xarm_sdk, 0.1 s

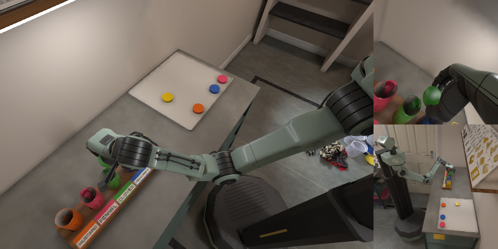R 272 674 186, 13 11 -99, 81 56 17, 51, tips 20 20 149, 31 91 150, 8 90 149, -14 51 68. Base. Camera -76 526 822, 52 -20 -83, -31 -95 4
arm.set_servo_cartesian([271.9, 673.6, 186.1, 170.2, -0.9, 125.0])
arm.set_gripper_position(378)
arm.move_thumb(19.9, 20.3, 148.7)
arm.move_index(31.4, 90.9, 149.9)
arm.move_middle(8.0, 90.3, 149.4)
arm.move_ring(-13.5, 50.7, 67.5)
base.move(0.0, 0.0, 0.0)

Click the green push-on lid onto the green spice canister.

arm.set_servo_cartesian([264.2, 678.6, 181.7, 175.6, -3.1, 125.1])
arm.set_gripper_position(271)
arm.move_thumb(23.9, 66.4, 133.7)
arm.move_index(28.8, 68.2, 144.8)
arm.move_middle(7.5, 67.9, 142.3)
arm.move_ring(-13.5, 50.8, 67.5)
base.move(0.0, -0.1, 0.0)
